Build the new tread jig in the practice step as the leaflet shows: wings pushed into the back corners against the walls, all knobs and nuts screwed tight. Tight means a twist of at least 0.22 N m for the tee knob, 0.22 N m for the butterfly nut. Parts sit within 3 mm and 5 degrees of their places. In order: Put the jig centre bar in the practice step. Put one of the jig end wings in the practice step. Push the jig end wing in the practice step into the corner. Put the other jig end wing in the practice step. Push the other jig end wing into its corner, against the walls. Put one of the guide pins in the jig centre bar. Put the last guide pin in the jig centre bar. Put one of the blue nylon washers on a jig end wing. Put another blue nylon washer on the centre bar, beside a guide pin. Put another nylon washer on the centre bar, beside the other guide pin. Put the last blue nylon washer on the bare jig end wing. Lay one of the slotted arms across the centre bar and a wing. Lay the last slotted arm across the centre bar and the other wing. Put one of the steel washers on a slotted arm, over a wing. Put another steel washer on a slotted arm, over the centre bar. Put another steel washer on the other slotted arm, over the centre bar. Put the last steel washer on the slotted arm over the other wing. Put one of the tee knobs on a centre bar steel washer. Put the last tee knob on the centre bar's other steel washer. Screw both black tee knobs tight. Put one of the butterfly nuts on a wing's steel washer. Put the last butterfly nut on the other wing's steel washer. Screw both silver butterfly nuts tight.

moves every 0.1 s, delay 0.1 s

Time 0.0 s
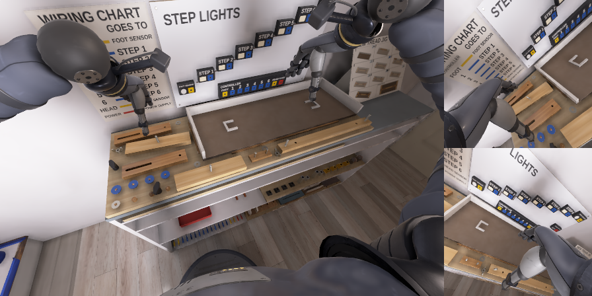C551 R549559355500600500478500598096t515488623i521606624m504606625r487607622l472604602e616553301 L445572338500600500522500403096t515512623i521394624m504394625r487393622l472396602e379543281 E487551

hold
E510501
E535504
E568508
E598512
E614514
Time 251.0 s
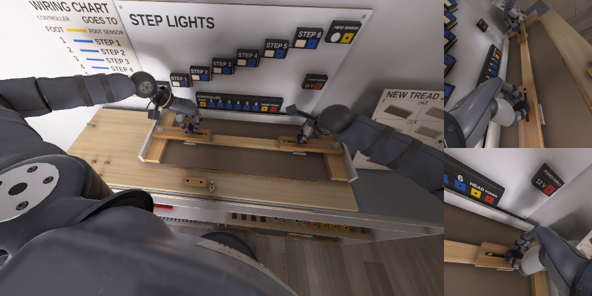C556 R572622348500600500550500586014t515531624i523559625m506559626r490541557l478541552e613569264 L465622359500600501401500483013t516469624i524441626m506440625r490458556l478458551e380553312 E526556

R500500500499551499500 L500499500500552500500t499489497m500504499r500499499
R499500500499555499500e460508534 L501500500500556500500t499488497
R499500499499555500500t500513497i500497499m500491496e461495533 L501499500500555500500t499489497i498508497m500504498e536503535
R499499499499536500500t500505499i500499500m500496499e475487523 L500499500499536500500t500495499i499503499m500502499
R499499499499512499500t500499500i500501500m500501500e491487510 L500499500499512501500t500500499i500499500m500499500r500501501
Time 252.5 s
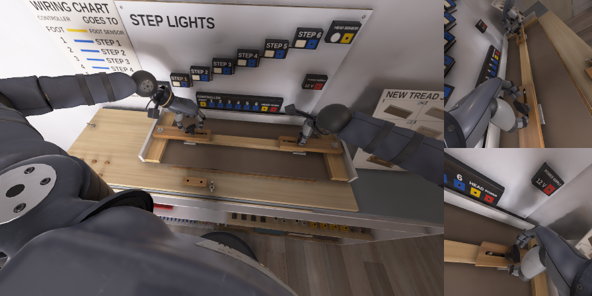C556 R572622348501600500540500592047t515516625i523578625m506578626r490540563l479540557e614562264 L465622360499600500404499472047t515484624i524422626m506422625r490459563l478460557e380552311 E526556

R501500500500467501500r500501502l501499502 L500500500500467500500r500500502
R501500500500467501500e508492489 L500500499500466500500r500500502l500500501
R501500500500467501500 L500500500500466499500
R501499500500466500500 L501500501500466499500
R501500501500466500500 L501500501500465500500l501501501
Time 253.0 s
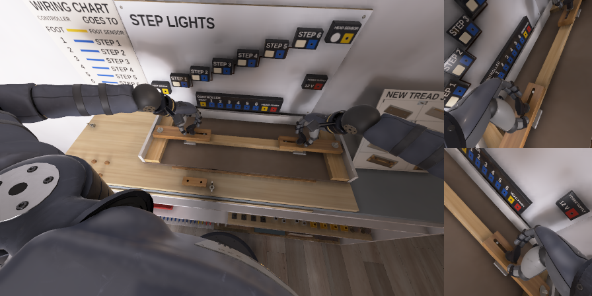C556 R572622348500600500479500598047t515516625i523578625m507578626r490540566l479539559e619559257 L465622359500600500438500422047t515485624i524422626m506422625r490459566l478460559e378553309 E526556

R501500501501466501500 L500500501501465500500e515502521
R500500501500464501500 L500500501501464500500
R500499500500463500500t500501500i500499500m500498500e488523512 L500499501500463501500t500499500i500502499
R499500500500459500500t500505500i500495500m500494500 L500500500499459501500t500495500i500506499m500505500
R500502500500453500500 L500501500499453501500i500505500
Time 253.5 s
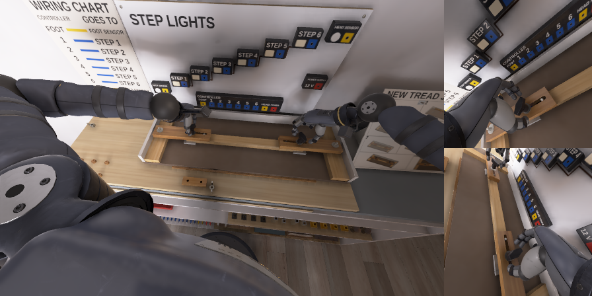C556 R572621348500600500424500565047t515516625i523578625m507578626r490540566l479539559e617564260 L465621360501600501499501400047t515484624i524422626m506422625r490459566l479461560e387554320 E526556

R500500501500449500500t500505500i500495500m500494500 L500501500499450501500t500495500i500504500
R500500500500448500500t500505500i500495500m500494500 L500501500499449501500t500496500i500504500m500505500e542510529
R499499500500462500500t500505500i500495500m500494500 L500500500499461501500t499496500i500505500m500505500
R499499499500482499500t500505500i500495500m500494500 L500500499499482501500t499496500
Rt500505500i500495500m500494500 Lt500496500i500504500m500505500
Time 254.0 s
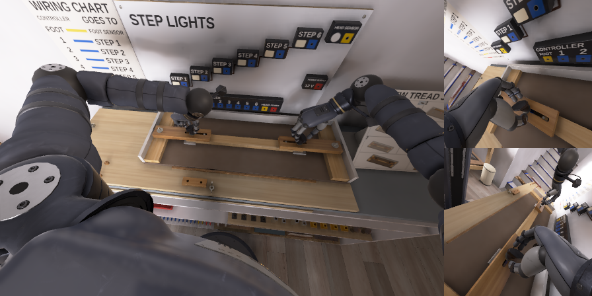C556 R572622348499600500401499487031t515523625i523570625m507568626r490540566l479539559e600567277 L466622359501600501574500433033t515478624i524430625m506430625r490459566l479461560e406559334 E526556

Rt500505500i500495500m500494500 Lt500496500i500505500m500505500
Rt500505500i500495500m500494500 Lt500496500
R500500501t500505500i500495500m500494500 L500500501500500500500t500496500i500504500m500505500
Rt500505500i500495500m500499499 Lt500496500i500505500m501500500
R501501502t500501500i500495500 Lt500496500i500505500
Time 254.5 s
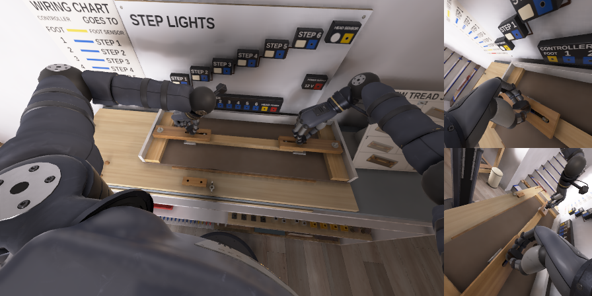C556 R572622348500600500402500483017t515530625i523562626m507561627r490540566l479539559e599567278 L466622359500600500576500435021t515472624i524436625m506435625r490459566l479461560e407559335 E526556

Rt500502499i500498499m499497498 Lt500496500i500505500m500498500
Rt500507498i500497499m499493498r500500499 Lt500496500i499500500
Rt501513496i499495498m499491497r500500497l500500498 Lt500499500i499502500m500501500
Rt501517495i499492498m500490497 Lt500495499i499504499m500503499r500500499l500500499
R500500500500505500500t501516495r500500497l501500497 L500500500500505500500t501490497i499508498m500506498r500500497l500500497
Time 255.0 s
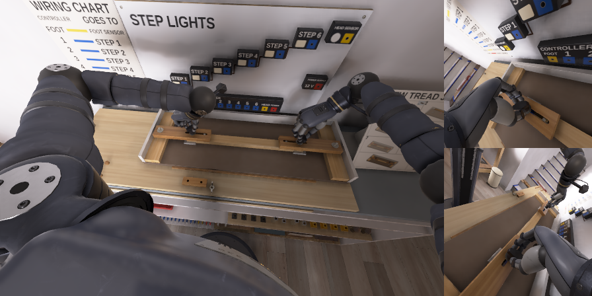C556 R572622348500600500402500483014t515531625i524560626m506560626r490540565l479539559e598567279 L466622360500600500576500435017t515469625i524439626m506435625r490459566l479461560e407559335 E526556

R501500500500525500500r500500497 L500501500500525500500l501500497
R501500500500545500500m499491496l501501497 L500501499500545500500t501489497i499508498r500500497
R501500499500552500500i498494497r500500497e539501458 L500500498500551500500r500500497l501499497e459488471
R501500499500551500500 L500500499500550500500t501487496i499509497m500504499
R501500500501546500500r500501497l500500498 L500500500500546500500t500486495i498510496m500505498r500500497
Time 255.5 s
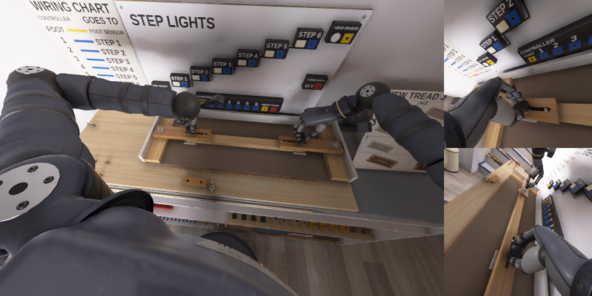C556 R572622348501600500407501536013t515532624i524559626m507560626r490540561l479540555e611568267 L466622360500600500533500406014t516467624i524440626m506438625r490460562l479461556e395556328 E526556

R500500500501542500500 L500500500500542499500r500500497l500500498
R500500500501539501500 L500500500500540499500i498509497l500500498
R500500499500538501500i499493498r499501498l500501498 L500500500500539499500r500499497l500500498
R500500499500538500500 L500500500500538499500
R500500500500537500500 L500500500500537499500
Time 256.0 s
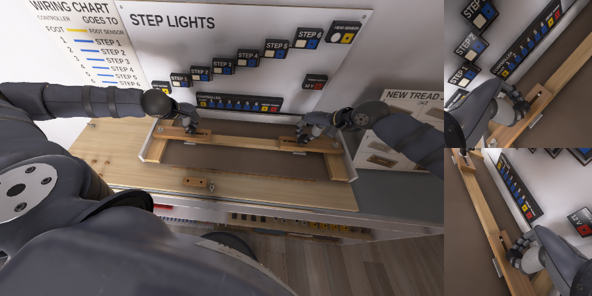C556 R572622348500600500458500591013t515532624i524560625m507560626r490541558l479540553e619564256 L466622359499600499457499410013t515467624i524440626m507438624r490459558l479460553e381553312 E526556

R500500500500536500500r500502499l500501499 L500500500500536499500r499499499l500499499
R500500500500535500500 L500500500500534499500
R500500500500534500500 L500500500501533500500
R500500500500534500500 L500500500501534500500t501488496i498508497m500503499r500499499l500499499
R500500500500536500500 L500501500500536500500t500489497
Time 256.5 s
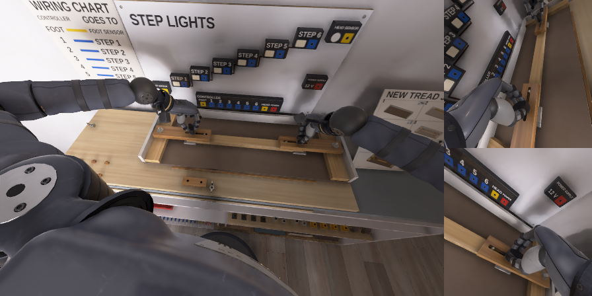C556 R572622348500600500523500597013t515532624i524559625m507560626r490543556l478542551e617566260 L465622359500600500411500455013t515467624i524440626m507438624r490458557l478459551e378552309 E526556

R500500500500537500500e481505523 L500500500500537500500t501488496r500499499
R500500500499541500500 L500500500500542500500t500486496i499509497m499504499e517500523
R500500501499549500500 L500501500500550500500i499510497
R500500501500554500500 L501500500500555500500
R499500500500556500500e461500533 L501501500500556500500e537504533
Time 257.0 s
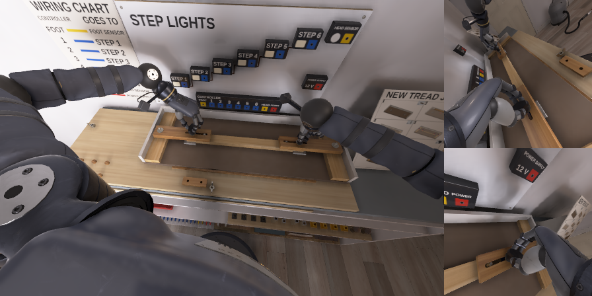C556 R573622348500600500583500555013t514532624i524559625m507560626r490543556l478542551e605570273 L465622360500600501404499528013t515467624i524440626m506438625r490457556l478458551e386553320 E526556

R499500499499543500500t502508498i499497499m500495498e471488526 L501500500499543500500t500493498i499504498m500502499
Rt501500500i500501500m500499500 Lt500499500i500499500m500499500
R499499500500495500500t500498500i500502500m500501500e503485502 L500500499500496501500t500501500i500498500m500498500
R499499499500479500500t500497500i500503500m500502500e515485493 L500500498501480501500t499502500i500497500m500497500
R500500499500467500500t500496500i500503500m500503500 L500501498500468500500t499503500i500496500m500496500
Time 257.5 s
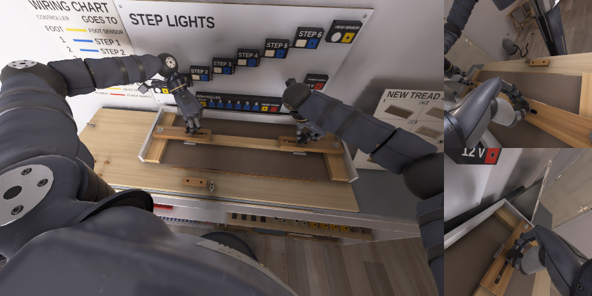C556 R572622348500600500600500505016t514530625i524561625m507562627r490543556l478542551e594566282 L466622360500600500432500573016t516469625i525439626m506437625r490457556l478458551e396554329 E526556

R500500500500457501500t500493500i500507500m500509499r500499502l500499501 L500501499500457500500t500507500i500490500m500492501r500501502l500501501
R500500500500452501500t501486500i500517500m500516499r500497503l501497503 L499500500500452500500t500516500i499485500m500486501r500502506l501502505
R500499499500453500500t501489500i500516499r500499505l501498505 L499499499500452500500t500513499m500489500r500501504l500501504
R501499499500456500500i500509500m499508500r500499503 L500499499500455500500t500508500r500503504l501502504
R501500500500461500500r500501505l500500502 L500500499501461500500r500501505l500501504
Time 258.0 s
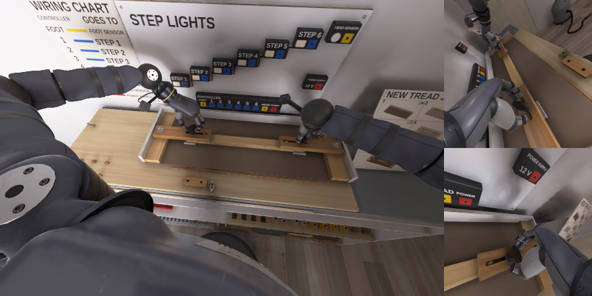C556 R572622348500600500569500572044t515518625i524577625m507576625r490541559l479539554e609563270 L465622360499600500400499507043t515483625i524424626m506424626r490459560l478460554e383553316 E526556

R501500500500465501500r500499505l500500503e518493478 L500500500501465500500l501501504
R501500500501467501500i500499500r500499505 L500500500500467500500l500500503
R500500500501467501500l500500503 L501499500500467499500r500500502
R500500500500467501500 L500500499500466500500r500500501l500500501
R501499501500467501500 L500500500500466500500
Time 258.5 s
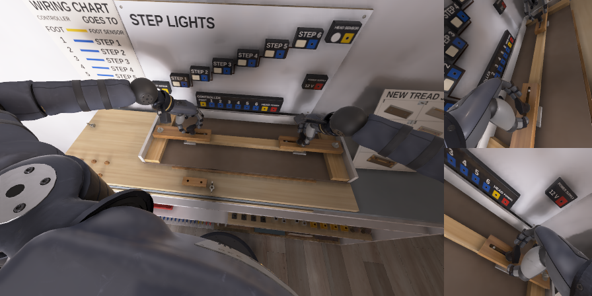C556 R572622348500600500509500600048t515516625i524578625m506578626r490540566l478539558e618560259 L465622359500600500418499443048t515485625i524422626m506422625r490460565l478461559e378552309 E526556

R502500501500467500500 L501500501501466500500
R501500501500466500500l501500501 L501499501501466500500
R501499501500466501500 L500499501500465500500e513501519
R500499501501465501500 L500500501500464500500
R500500500501463500500e490524510 L500500501500464500500
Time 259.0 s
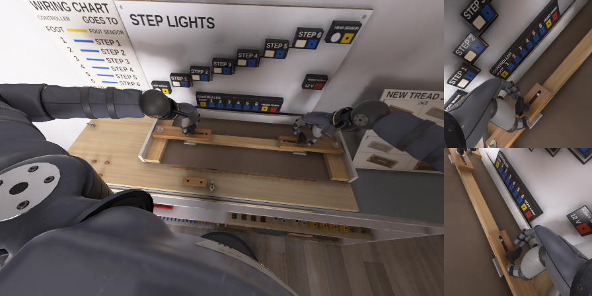C556 R573622348500600499449501586048t515516625i524578625m506578626r490540566l479539560e619559258 L465622359500600500467500406047t515485625i524422626m506422625r490460566l478461559e382553314 E526556

R500501500500461500500t500505500i500495500m500494500 L500501500500462500500t500494500i500506500m500505501
R500501499499456500500 L500500500500456501500e537504535
R500500500500451500500t500505500i500495500 L500501500499450501500i500506500m500505500
R500500501500448500500t500505500i500495500m500494500 L500500501499448501500t500495500i500506500m500506500
R500500500500454500500t500504500i500495500m500494500 L500501500499455501500t500495500i500506500m500506500
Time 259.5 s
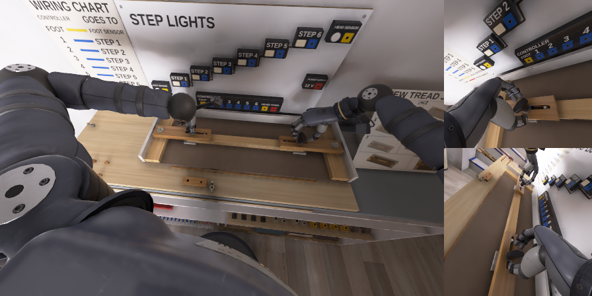C556 R572621348500600500403500526038t515520625i524573625m506573626r490540566l479539560e610567268 L465621360501600501543500410037t515479625i524428626m506427626r490460566l478461559e397555330 E526556

R499499500500473500500t500504500i500495500m500494500 L500500499499474501500t500495500i500506500m500506500
Rt500505500i500495500m500494500 L500500498499491501500t500494500i500506500m500506500
Rt500505500i500495500m500494500 Lt500495500i500506500m500506500
Rt500505500i500495500m500494500 Lt500494500i500506500m500506500
Rt500505500i500495500m500494500 Lt500495500i500506500m500503500
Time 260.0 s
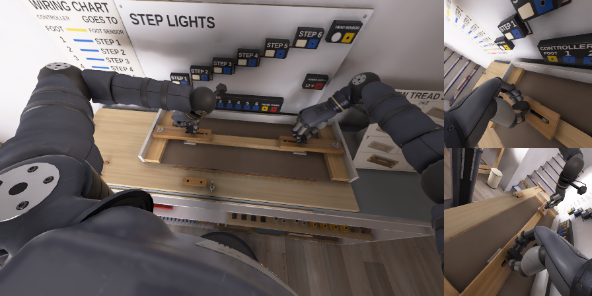C556 R572621348499600500402499483024t515526625i524566625m506564626r490540566l479539560e599567279 L466622359500600500576500436021t515472625i524437626m506436626r490460566l478461559e407559336 E526556

Rt500505500i500495500m500494500 Lt500494500i500501500m500501499
Rt500505500i500495500m500499500 L500500500t500498499i500503499m500503499
R501500499t500500499i500494500m500500499 Lt501492497i499505498m500505498l501500499
Rt500506498i499498499m500496498 Lt501488496i499508497m500508497r500500497l501500497
Rt501511497i499496498m500492497r500500498l500500498 Lt501485495i498509497m500509496
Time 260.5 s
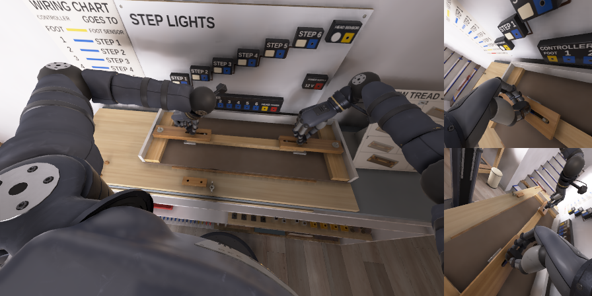C556 R572621348500600500401500483015t515530625i524560626m506560626r490540566l479539560e599567279 L466622359500600500576500435015t515469625i524440626m506437626r490460566l479461559e407559336 E526556

Rt501515496i498495497m500491497r500500497 Lr500500497
Ri499494498l501500497 Lm500508497r500500497l501500497
R501500500500516499500r500500497l501500497 L500499500500516500500
R501501500500539499500r500500497e535503466 L500499500500539500500r500500497
R501501498500550500500t501515496i499493498m499491496r500500497l500500498 L500499499500550500500r500500497l500500498
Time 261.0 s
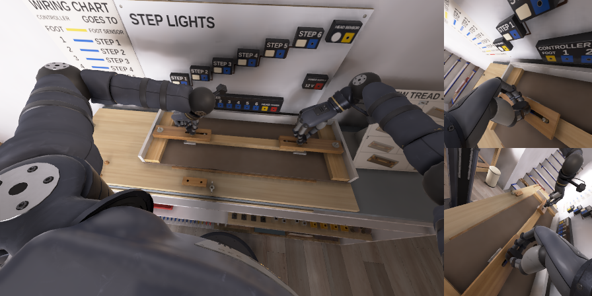C556 R572622348500600500400500492013t515532624i524560625m506559626r490540563l479539557e601567276 L466622359500600500570500429013t515468624i524441625m506439625r490460561l479461555e405558334 E526556

R501501498501551501500m499490496r500500497l500500498 L501500498500551500500
R501501499501548501500l500500498e527493468 L501500499500548499500
R501501499500542500500r500501497l500501498 L501499499500542499500m499506497r500499498l500499499
R501501499500538500500 L501499499501538499500
R501501499500537501500 L501499499501537499500
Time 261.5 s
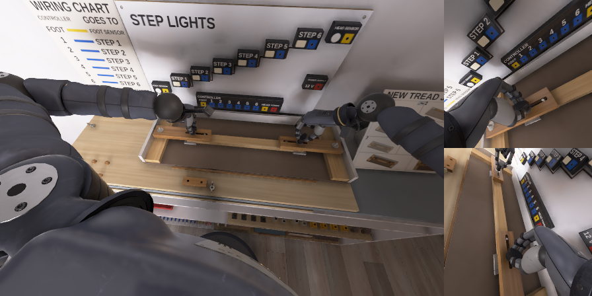C556 R573622348501600500429501571013t515532625i524560625m506560626r490540559l479540553e618565259 L466622360500600499491499400013t516468624i524440626m506439625r490460558l479461553e386554319 E526556

R501501499500537500500t502514496r499501498l500501498e504495495 L500499499500537500500m500506498r499499499l500499499
R500501499500537500500 L500499499499537500500
R500501499500537500500 L500499500499537499500
R500501500500536500500r500502499l500501499 L500499500500535499500r500498499l500499499
R500501500500534500500 L500499500500534499500
